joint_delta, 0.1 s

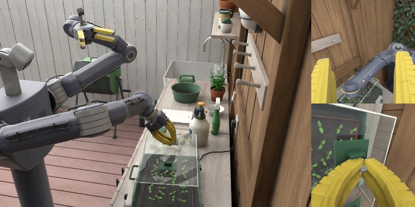R joints 108 -5 -108 86 -133 82 -23, 659 182 1122, 60 9 -79, 79 11 61, 0. L joints 111 50 -26 140 -127 104 28, 346 169 1573, 79 -61 -7, -61 -79 -4, 110. Camera 861 -910 1864, -22 87 -44, 97 25 0

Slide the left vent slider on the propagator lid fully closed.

R499485502486502501499500 L499500501500500500500500
